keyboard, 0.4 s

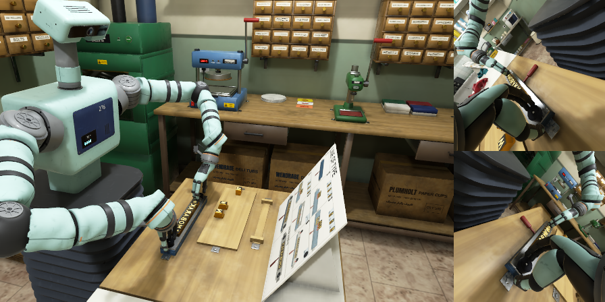R -157 595 707, 1 100 -1, 15 1 99, 39, tips 13 15 104, 20 67 105, 6 65 105. L -85 594 966, 1 100 2, 37 -2 93, 36, tips 12 -15 104, 20 -63 105, 6 -64 105. Base. Camera 631, 1 40 92, 100 -1 0

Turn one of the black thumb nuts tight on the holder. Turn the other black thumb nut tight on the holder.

R> d2 q30 x2 index 0 -1 0 middle 0 -1 0 L> a3 q30
